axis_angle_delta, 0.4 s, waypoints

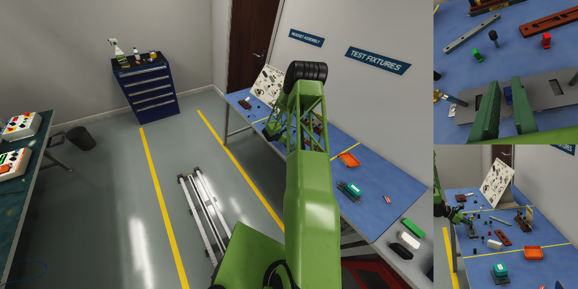R 971 110 39, 68 -47 -56, -57 -82 0, 17. Base. Camera 9 230 892, 58 29 -76, 45 -89 0

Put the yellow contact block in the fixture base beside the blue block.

position: 1.5 1.5 3.9; rotation: 0.08 0.63 0.78 20.4; gripper: 3.1
base: 0.0 0.0 0.1
